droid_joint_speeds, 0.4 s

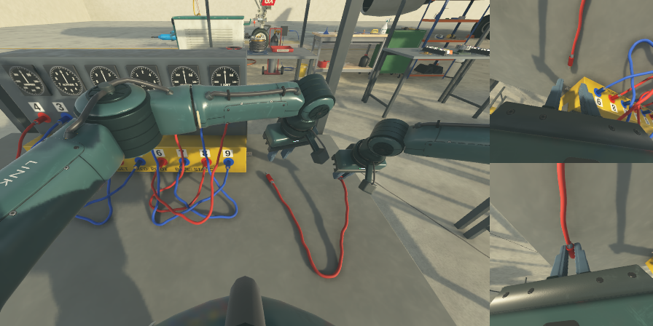R joints 109 57 -122 106 75 -55 54, 531 -293 54, 43 1 -90, 0 100 1, 14. L joints 98 -7 -93 70 74 -92 95, 523 -90 137, 40 13 -91, -31 95 1, 31. Torso joints 357. Base. Head 0 40. Camera 115 0 445, 77 0 -64, 0 -100 0

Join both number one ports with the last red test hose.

[0.00, 0.00, 0.00, -0.01, 0.01, -0.01, -0.01, 1.00, -0.24, -0.04, -0.19, -0.11, -0.16, 0.24, 0.03, 0.72, 0.000, 0.000, 0.000, 0.000, 0.00, 0.00]
